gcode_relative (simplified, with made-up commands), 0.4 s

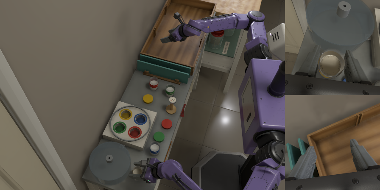R 488 -488 186, 63 -37 -68, -50 -86 0, 70. L 585 246 76, 74 -18 -64, -24 -97 0, 49. Camera 490 764 1395, 6 -57 -82, -100 -10 -1

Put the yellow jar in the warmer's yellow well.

T2 G91 G1 X7.9 Y-24.6 Z49.0 A-0.1 B0.0 C-1.2 S38.6
